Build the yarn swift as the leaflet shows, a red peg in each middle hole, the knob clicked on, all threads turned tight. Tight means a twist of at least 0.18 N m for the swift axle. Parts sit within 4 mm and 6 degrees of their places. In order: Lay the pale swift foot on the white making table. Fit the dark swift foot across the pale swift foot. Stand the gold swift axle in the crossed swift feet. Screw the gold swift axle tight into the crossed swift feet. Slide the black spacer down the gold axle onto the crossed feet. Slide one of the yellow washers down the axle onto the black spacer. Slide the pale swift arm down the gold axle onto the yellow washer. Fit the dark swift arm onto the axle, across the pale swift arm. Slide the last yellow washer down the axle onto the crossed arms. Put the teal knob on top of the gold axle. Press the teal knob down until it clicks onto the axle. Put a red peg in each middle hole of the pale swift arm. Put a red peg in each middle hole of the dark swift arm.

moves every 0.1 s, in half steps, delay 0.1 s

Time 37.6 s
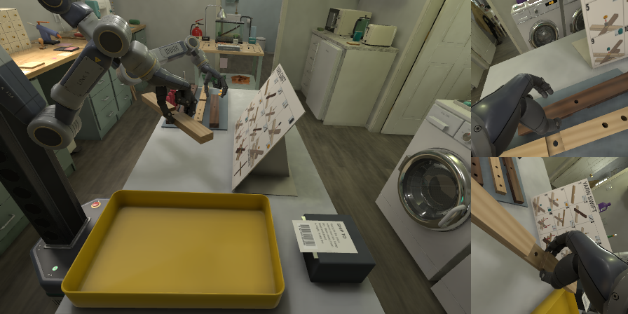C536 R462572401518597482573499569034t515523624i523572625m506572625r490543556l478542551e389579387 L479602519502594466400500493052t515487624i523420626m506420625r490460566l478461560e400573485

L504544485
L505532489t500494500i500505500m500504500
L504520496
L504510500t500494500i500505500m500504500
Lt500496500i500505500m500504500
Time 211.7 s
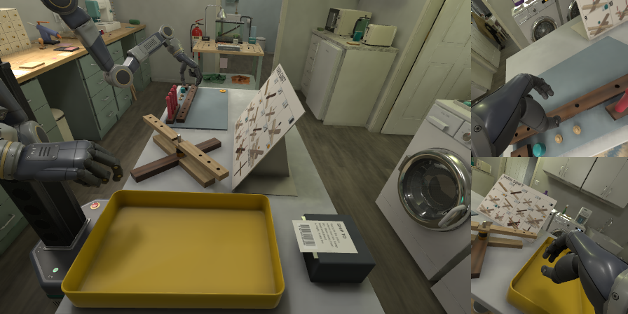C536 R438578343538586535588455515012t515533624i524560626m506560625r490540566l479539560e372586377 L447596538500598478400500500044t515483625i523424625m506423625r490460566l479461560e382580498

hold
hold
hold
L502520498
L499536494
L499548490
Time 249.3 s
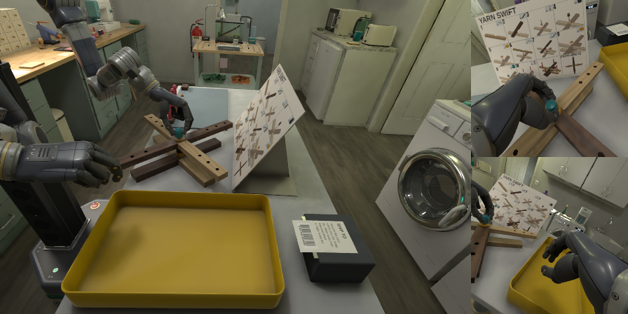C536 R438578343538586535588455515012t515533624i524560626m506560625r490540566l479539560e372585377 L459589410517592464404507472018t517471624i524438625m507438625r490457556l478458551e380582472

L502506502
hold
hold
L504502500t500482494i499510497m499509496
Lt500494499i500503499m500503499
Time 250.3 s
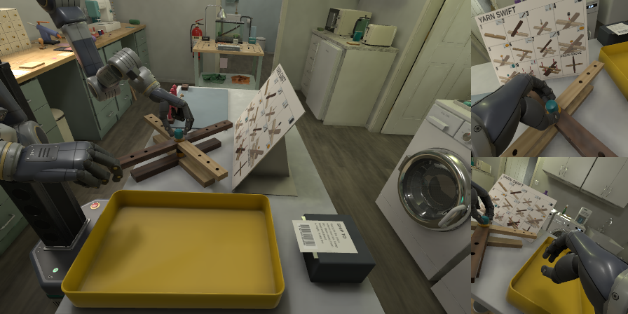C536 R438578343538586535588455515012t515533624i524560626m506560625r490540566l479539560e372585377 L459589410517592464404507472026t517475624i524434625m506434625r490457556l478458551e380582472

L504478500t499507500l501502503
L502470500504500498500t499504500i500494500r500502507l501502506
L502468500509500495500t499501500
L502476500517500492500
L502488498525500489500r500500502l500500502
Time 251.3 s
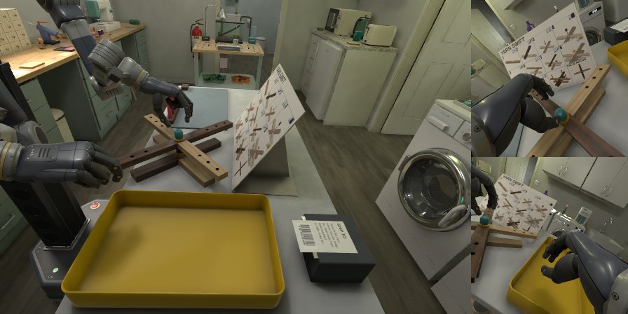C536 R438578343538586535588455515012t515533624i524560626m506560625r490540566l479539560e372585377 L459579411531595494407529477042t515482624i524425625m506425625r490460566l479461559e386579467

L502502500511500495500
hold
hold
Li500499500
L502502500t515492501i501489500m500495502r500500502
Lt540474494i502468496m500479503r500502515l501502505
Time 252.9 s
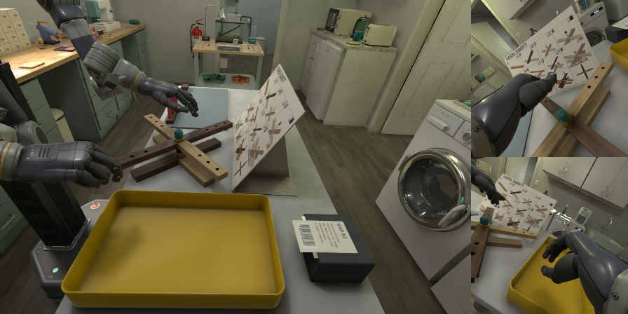C536 R438578343538586535588455515012t515533624i524560626m506560625r490540566l479539560e372585377 L458579411533594498408532479000t546425589i516424629m504441609r487434612l473426603e386579466

Lt477530495i501525497m502515471r503526455l504536460
Lt488514496i500507498m500503492r501503481l504508476
Lt496504498m500501494r500500494l504500493
Lt498502499i500504499m500500495l502499495
L502514500t498502499
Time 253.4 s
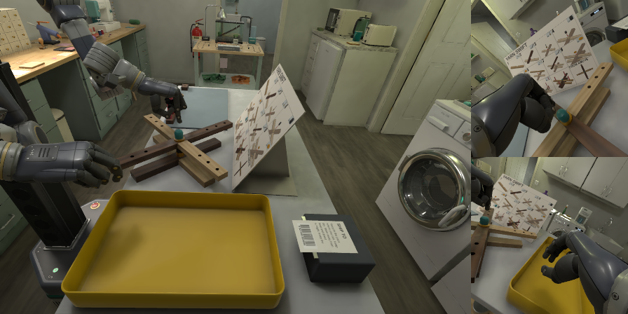C536 R438578343538586535588455515012t515533624i524560626m506560625r490540566l479539560e372585377 L458579411533594498408532479000t524455582i517450625m506457575r490460566l478462562e386579466

L500526500t498501499
L500532500t499501498i500501500
L502530502t499500499
L504526502t499500499
L502522502
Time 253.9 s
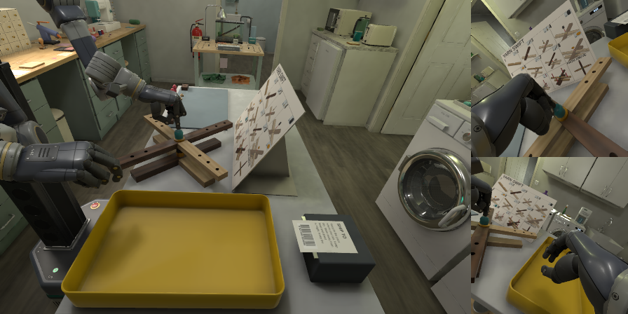C536 R438578343538586535588455515012t515533624i524560626m506560625r490540566l479539560e372585377 L458585411534594498408533478000t521456581i517453624m506456575r490460566l478461559e384580468

L502522500
L502528500
L502532502
L502536502
hold
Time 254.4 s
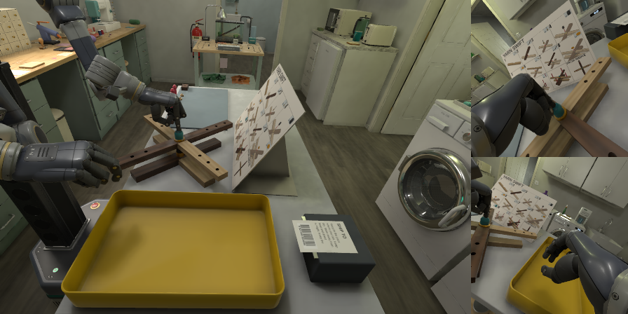C536 R438578343538586535588455515012t515533624i524560626m506560625r490540566l479539560e372585377 L458586410536593498409534478000t521456580i517451625m506456575r490460566l478461559e383580469

L502534502
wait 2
L502524502
L502514502
L504504502
L502492502i500501500
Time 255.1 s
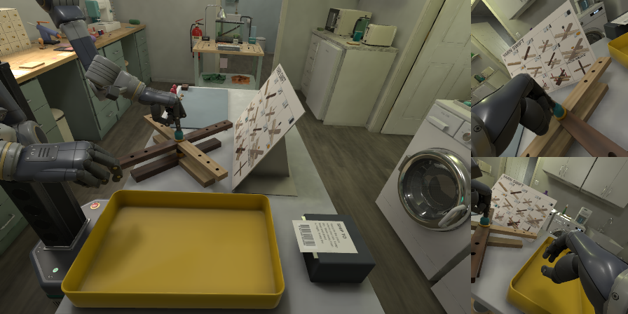C536 R438579343538586535588455515012t515533624i524560626m506560625r490540566l479539560e372585377 L458586410534594498408533479000t521456580i517452625m506456575r490460566l478461559e384580468

L502476502
L502462500
L502460500
L502466502
L502482502
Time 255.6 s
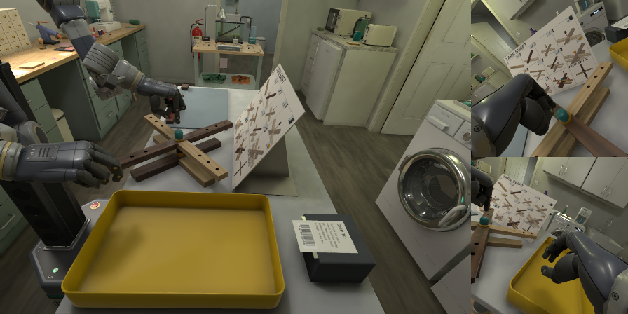C536 R438578343538586535588455515012t515533624i524560626m506560625r490540566l479539560e372585377 L458577410534594498408532479000t521456580i517452624m506456575r490460566l478461559e387578466

hold
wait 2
Rt500499500i500502500
Rt499490502i499514503m499493494
Rt499474502i497529502m499482476
Rt500463500i494536499m500483460
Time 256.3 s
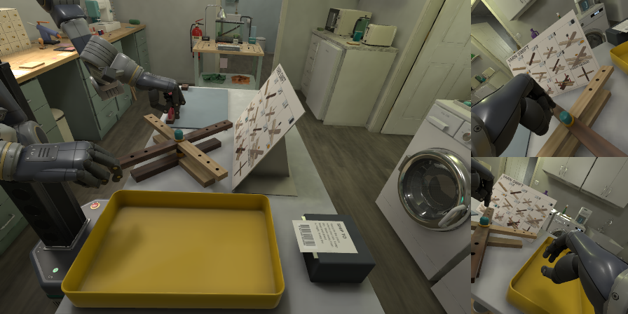C536 R438578343538586535588455515020t514527626i523570628m505555621r490540566l479539560e372585377 L458576411533594498408532479000t521456580i517452624m506456575r490460566l478461559e388578465

Rt501466497i495530496m501493461
Rt501479496i494517496m501500477
hold
Ri498502499m500501496
hold
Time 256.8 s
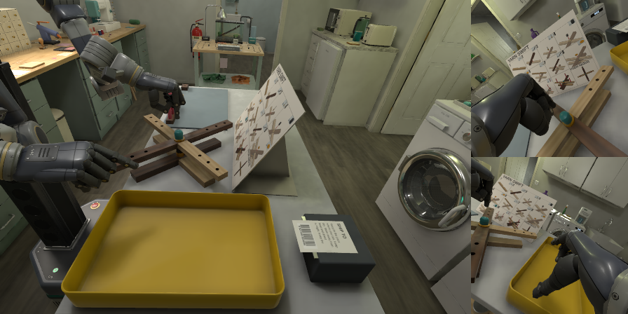C536 R438578343538586535588455515071t515488623i515605624m506543576r490540566l479539560e372585377 L458576411533594498408532479000t521456580i517452624m506456575r490460566l478461559e388578465

hold
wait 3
Lt500500506i499492502
Lt498506527i497474505
Lt496529542i498456502
Lt495552534i499454497l501500500
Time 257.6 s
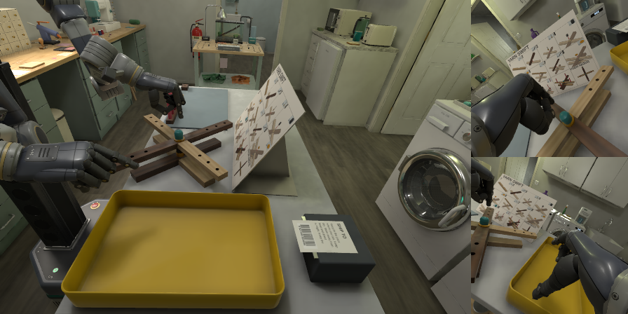C536 R438578343538586535588455515072t515488623i515606624m506544574r490540566l479539560e372585377 L458576411533594498408532479006t519463608i515427629m506456575r490460566l478461559e388578465

Lt496549515i500467495
Lt498528500
Lt499510498
Lt500503499
hold
hold
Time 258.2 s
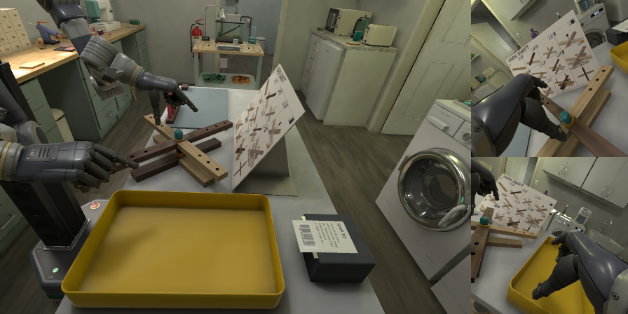C536 R438578343538586535588455515072t515488623i515606624m506544574r490540566l479539560e372585377 L458576411533594498408532479071t515512623i515394624m506456575r490460566l479461559e388578465

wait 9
R504504516502500502500t500512502i500487502 L500504516498500502500t500490502i500513502
R504504536502500504500t500516502i500483502 L496504537496500502500t500486502i500517502
R503504558501498508500t500514501i500485501 L489504564493502505500t500486501i500515501
R503504578501496510500t500509500i500489500 L484504583491502505500t500492500i500511500
R505506592501496510500t500508500i500489500 L481504597489502505500i500511500
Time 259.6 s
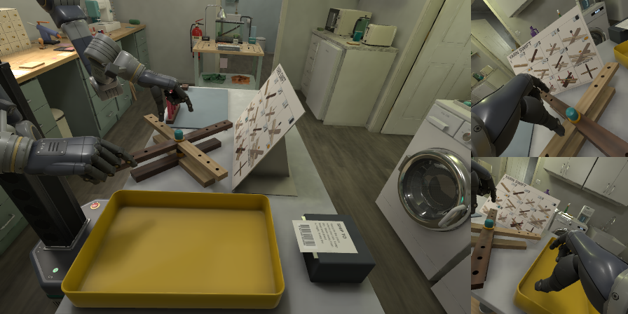C536 R438579352534587536590459516047t515504625i515588626m506544574r490540566l479539560e362586380 L456576420531595494407529478047t515497627i515412626m506456575r490460566l479461559e381582472

R506508600503496512500t500510500i500489500 L480504605489504507500t499497498i500511500
R506508602503496512500t500509500i500489500 L478504607489504507500t500491500i500512500
R506506602503496512500t500508500i500495500 L478504607487504508500t500489500i500505500
R506506602501496512500t500508500i500495500 L480506607487504508500t500489500i500505500
R506508602501496512500t500500499i500495499 L480506607489504507500t500491500
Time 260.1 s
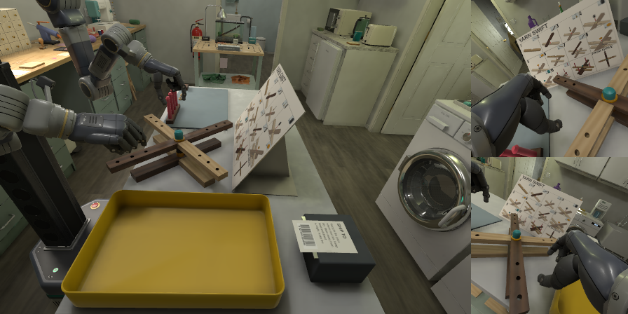C536 R438580379522589539593468519027t515517625i515574626m506544574r490540566l479539560e348585379 L449576448524595482405520478030t515487625i515426626m506457574r490460566l479461559e363586482

R506508602504496514500t501513497i502482496m500500498r500500498l500500498 L478506607489504507500t500501500i500504500
R506508602504498514500t500503499i500497499m501500500r499500500l500499500 L478504605489502507500t501492499i501511498m500500498r500500498l500500499
R506508602503498512500t501516497i501488497m500500499r500500499l500500499 L478504605489502507500t500498500i500501500m500499500r501500500l501500500
R506508602503496512500t499498501i498509502m500500501r500500501l500500501 L480506605487504508500t501488498i501508498m500500499r500500499l501500499
R504510602501496512500i499508502 L478508607487504508500t500499500i500495500m500500501r500500501l500500501
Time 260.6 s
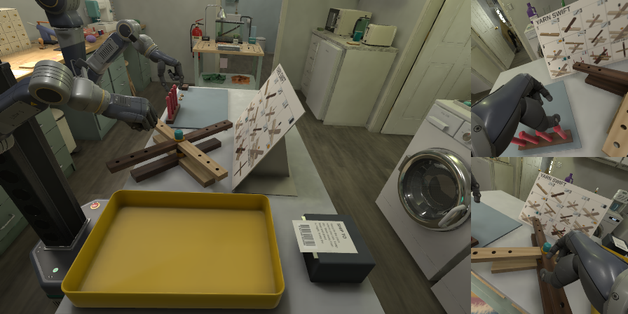C536 R438582408510590542595479521007t516530623i516560623m506544573r490540565l478539559e350585375 L442576477518594470403512479018t515479624i515433625m506456574r490460565l479461559e356586481

R506508602501496512500 L478508607489504507500
R506508602503496512500 L478512605489504507500i499494501l500500501
R506510602503496512500 L480520605487504508500
R504512604501496512500 L482538599489502505500
R504514602502496514500 L482554589491502505500
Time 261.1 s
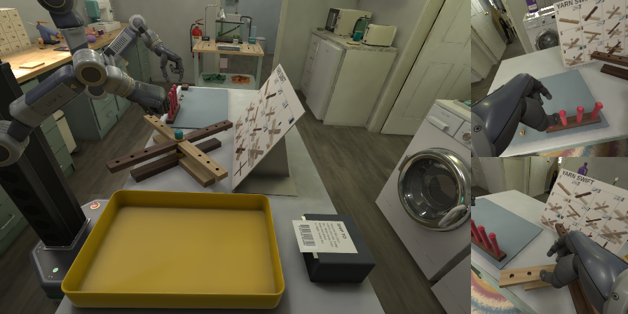C536 R439583436498590544596490525019t514523624i515570626m506544574r490540566l478539560e364586378 L435579505511590458402503482019t515477624i515429625m506456574r490460566l479461560e367586484

R504522600504496514500 L487570562493502505500
R505532594503496512500 L494578535
R505546576503496508500 L500568514498500502500
R504556554501498506500 L502548504
R503554528 L502526500
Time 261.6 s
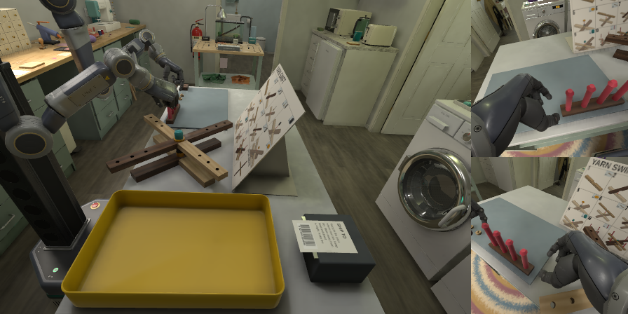C536 R439591460487588545596500528019t514523624i515570626m506544574r490540566l478539560e373585383 L433597517507588453401499484019t515477624i515429625m506456574r490460566l479461560e365586483

R503544508
R502526500
hold
L504502500
hold
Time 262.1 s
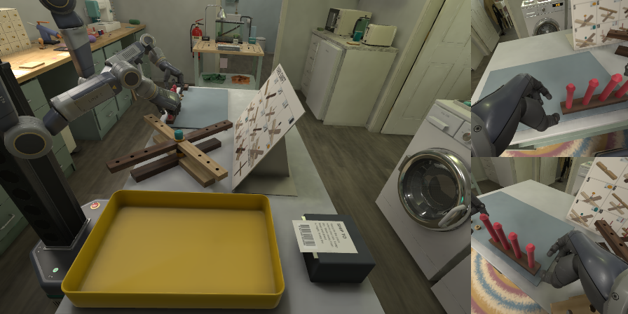C536 R439598463487588545596500528019t514523624i515570626m506544574r490540566l478539560e372585383 L432598517507588454401499483019t515477624i515429625m506456574r490460566l479461560e364586483

hold
hold
R504504498
R504504496
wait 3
R499514510 L507510487
R494524521502498500500 L511520473
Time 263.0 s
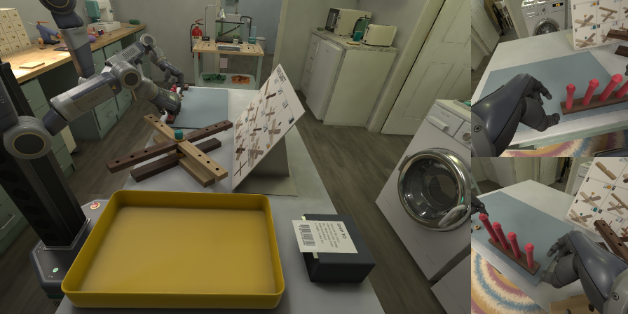C536 R439598462487588545596500528019t514523624i515570626m506544574r490540566l478539560e371585383 L433598517507588454401500483019t515477624i515429625m506456574r490460566l479461560e364586483

R491528529 L512524462
R492526531 L511524460
R493520529 L510522467500500498500
R497516523t501505500i500495500 L507518475t500496500i500504500
R499512512 L504512485t500495500i500505500
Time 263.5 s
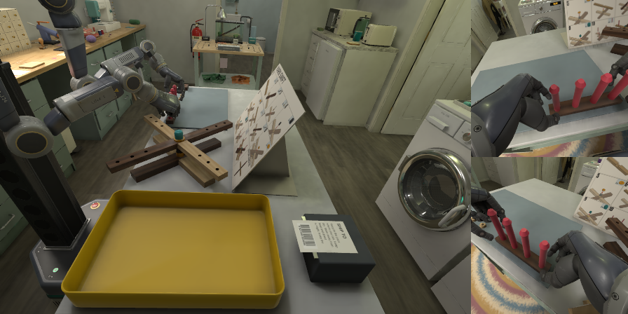C536 R436604470486588546596500529018t514523624i515570626m506544574r490540566l478539560e372585384 L435604508508588454401500484019t515477624i515429625m506456574r490460566l479461560e356586479

R500508504t501505500i500494500 Lt500495500i500505500
R502508500t500504500i500494500 L504504500t500496500i500505500
Rt500504500i500494500 Lt499496500i500505500
Ri500494500 Lt499496500i500505500
Rt500504500i501494500 Lt500496500i501505500
